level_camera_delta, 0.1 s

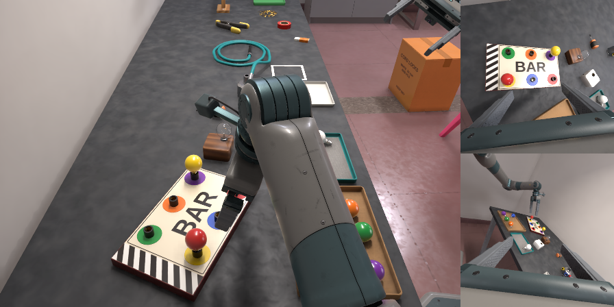R 461 350 928, -77 26 -59, -64 -41 65, 128. L 6 461 467, -17 91 38, 33 -31 89, 128. Camera 603, -1 63 78, 100 1 0

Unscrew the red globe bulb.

R500500500500500500500 L469508472474521519500
